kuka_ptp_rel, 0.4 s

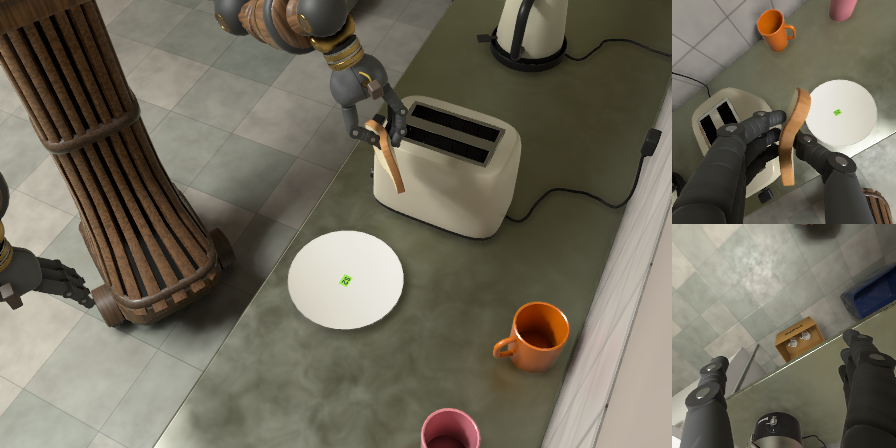R joints 53 0 62 0 -114 -90, 699 -237 254, 0 0 -100, 0 100 0, 126, tips 0 -75 145, 23 74 147, 0 74 147, -23 74 147. L joints 41 13 84 2 -97 74, 728 373 292, 46 18 -87, -12 -96 -26, 4, tips 0 12 145, 23 -7 146, 0 -9 147, -23 -10 146. Torso joints 916. Camera 1395 -89 1150, -52 28 -80, 53 85 -5

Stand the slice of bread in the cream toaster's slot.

L: PTP_REL {A1 6.27, A2 5.86, A3 -8.17, A4 5.31, A5 -3.79, A6 12.17}
L: GRIP(1.9)
